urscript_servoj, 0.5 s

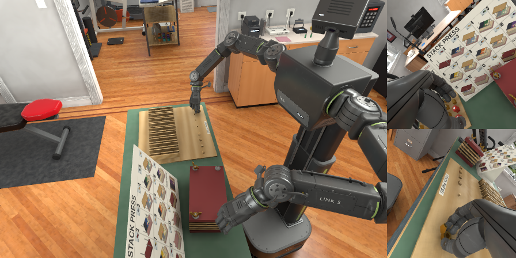R joints 55 85 -103 75 154 -48 -115, 338 -501 25, 0 0 -100, 45 89 0, 14, tips 13 28 103, 20 55 105, 6 54 104, -8 34 54, -18 33 49. L joints 98 70 -100 109 71 -55 36, 542 303 267, 0 0 -100, -99 17 0, 34, tips 12 -16 104, 17 -62 106, 4 -62 105, -11 -63 102, -23 -65 92. Torso joints 847. Base. Camera 744 572 922, -24 -70 -68, -94 35 -2
servoj([0.9578, 1.4764, -1.7915, 1.3008, 2.6916, -0.8456, -2.0156]) # right
rq_move(212) # right
set_thumb([0.013, 0.028, 0.103]) # right
set_index([0.020, 0.055, 0.105]) # right
set_middle([0.006, 0.054, 0.104]) # right
set_ring([-0.008, 0.034, 0.054]) # right
set_little([-0.018, 0.033, 0.049]) # right
servoj([1.7096, 1.2283, -1.7468, 1.9009, 1.2422, -0.9591, 0.6245]) # left
rq_move(147) # left
set_thumb([0.012, -0.016, 0.104]) # left
set_index([0.017, -0.062, 0.106]) # left
set_middle([0.004, -0.062, 0.105]) # left
set_ring([-0.011, -0.063, 0.102]) # left
set_little([-0.023, -0.065, 0.092]) # left
set_torso([0.847])
set_base([0.000, 0.000, 0.0000])

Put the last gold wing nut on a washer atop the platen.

servoj([0.9468, 1.4650, -1.7929, 1.2867, 2.7060, -0.8419, -2.0317]) # right
set_thumb([0.013, 0.024, 0.104]) # right
set_index([0.020, 0.045, 0.105]) # right
set_middle([0.006, 0.054, 0.105]) # right
set_ring([-0.009, 0.034, 0.055]) # right
set_little([-0.018, 0.033, 0.050]) # right
set_index([0.017, -0.063, 0.106]) # left
set_little([-0.023, -0.066, 0.091]) # left
set_base([0.000, 0.000, -0.0002])
